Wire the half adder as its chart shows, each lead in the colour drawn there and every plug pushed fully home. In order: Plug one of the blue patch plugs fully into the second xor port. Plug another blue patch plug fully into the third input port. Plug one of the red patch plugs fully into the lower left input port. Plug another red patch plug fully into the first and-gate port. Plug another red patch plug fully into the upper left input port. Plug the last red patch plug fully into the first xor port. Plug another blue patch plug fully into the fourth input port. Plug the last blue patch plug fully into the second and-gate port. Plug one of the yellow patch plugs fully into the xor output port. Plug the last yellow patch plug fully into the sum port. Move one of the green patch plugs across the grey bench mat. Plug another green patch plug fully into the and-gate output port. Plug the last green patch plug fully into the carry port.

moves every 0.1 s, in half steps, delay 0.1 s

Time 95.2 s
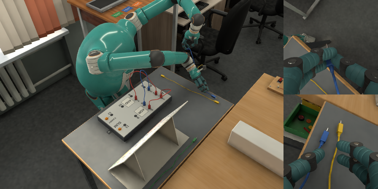C545 R586764521556562444457464417017t500483645i512516647m488516647e508692505 L564732583488596527598516490000t500509644i512501643m488488647e548671639

R528506490500506500500
R540510487500508500500
R544512485500508500500
R536516486499506498500
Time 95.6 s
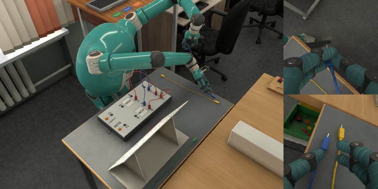C545 R591765519553562442454464419017t500483645i512516647m488516647e509697508 L564732583488596527598516490000t500509644i512501643m488488647e548671639

R523522492501504497500
R511524495
R504518498
R500510500
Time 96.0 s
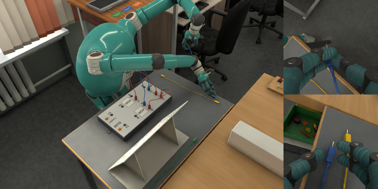C545 R597770516552562441451465420017t500483645i512516647m488516647e509704513 L564732583488596527598516490000t500509644i512501643m488488647e548671639

hold
hold
R500502500t500504500i500495500m500495500
R499504498
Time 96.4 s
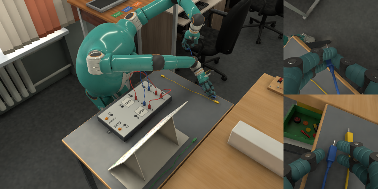C545 R597771516552562441451465420017t500483645i512516647m488516647e509705513 L564732583488596527598516490000t500509644i512501643m488488647e548671639

R499504498i500495500m500495500
R499504498t500504501i500494500m500495500
R500504500i500495500m500495500
R500506500t500499501i500494500m500499500
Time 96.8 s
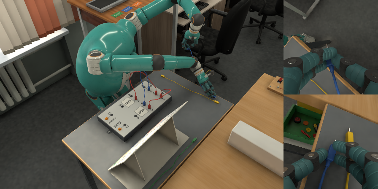C545 R597771516552561441451465420007t500487646i512510647m488512647e509705513 L564732584488596527598516490000t500509644i512501643m488488647e548671639

Rt500505498i500496499m500494498
Rt500516492i500489494m500485493
R499504498t500526485i500482489m500477488
R499502498t500527483i500482489m500474486
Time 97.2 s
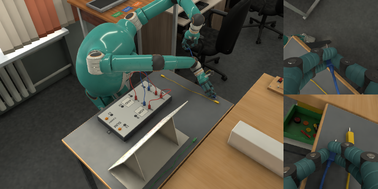C545 R597772516552561441451465420000t500491644i512501644m488511647e509705513 L564732583488596527598516490000t500509644i512501643m488488647e548671639

R499496498t500525485i500487492m500473486
R499488498501502502500t500523486i500489494
R496466502505504506500t500520488i500491495m500474486 L497500499497502499500
R491446504511506510500t500515493i500495498m500478489 L493502499492506497500
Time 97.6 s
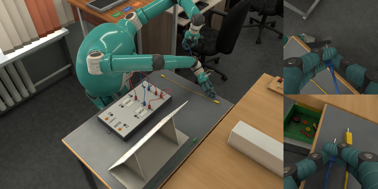C545 R597770516551563441451465420000t500493643i512497642m488512647e509705513 L564732583488596527598516489000t500509644i512501643m488488647e548671639

R478438510517514514500t500509496i500499500m500482492 L491504500488508497500
R465440515521522517500t500507497i500500501m500483492 L488504499486510498500
R462444517521526517500t500510496i500499499m500482492 L488504499486510498500
R459448516523526516500t500513494i500496498m500480491 L490504498485510496500
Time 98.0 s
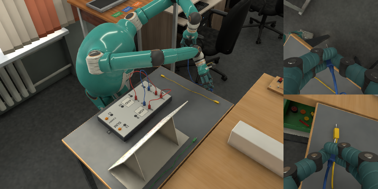C545 R591757519536575445445470422000t500491644i512499643m488512647e509696511 L562733583492598518598512482000t500509644i512501643m488488647e547671644

R459448516524526514500t500517491i500493496m500478489 L490504498485510496500
R459450516523526512500t500514494i500496498m500480491 L490504498486510498500
R457450517523526512500t500516492i500494497m500478489 L490504498486510498500
R456452515523528512500t500518490i500492496m500476488 L490504498486512498500
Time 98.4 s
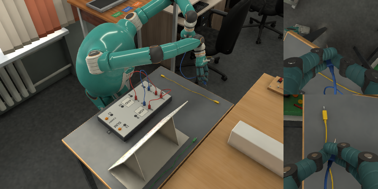C545 R581746523518587454433477430000t500492644i512498642m488512647e508689509 L560734582495600508596507473000t500509644i512501643m488488647e545672650

R455452516525528511500t500521488i500490494m500473486 L490504498484512498500
R456454515526526508500t500523486i500489493m500471484 L490504498485510500500
R455454516525526506500 L490504498485510500500
R454454514525528506500i500489494 L490504498487510499500
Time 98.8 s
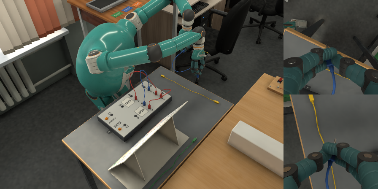C545 R571736527504595469421484441000t500493644i512497642m488512647e506682504 L558735581496600497593502464000t500509644i512501643m488488647e543673656

R454456514526528504500m500470484 L490504498487510499500
R452458515526526504500 L490504498485510500500
R452458515527526501500t500520489i500492495m500472485 L490504498485510500500
R452460515526526499500t500523487i500490494m500470484 L490504498485510500500t500492497m500517492
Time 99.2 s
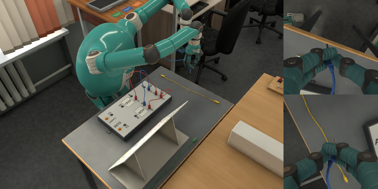C545 R560726530497599488411492456000t500493644i512496642m488512647e502677494 L555736580496599486590498457000t500509644i512501643m488488647e540675661

R449462514526526499500e470480441 L490506498485510500500
R449462514526528499500 L490504498485510500500
R448462516527528497500m500470483 L490504498485512500500
R447468515526526495500 L493506499486510502500
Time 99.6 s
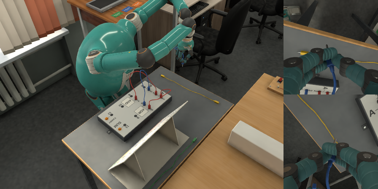C545 R549717534499600509403501475000t500493644i512496642m488512647e496673481 L553736580494597475587492451000t500510645i512501643m488489647e538677667

R445470514526526495500 L492506497486510502500
R443474514525526493500 L490504498484510503500
R438482514525526491500t500520489i500492495m500472484 L490504498484510503500
R435492511523526492500t500522488i500490494m500469483 L492504497486510502500
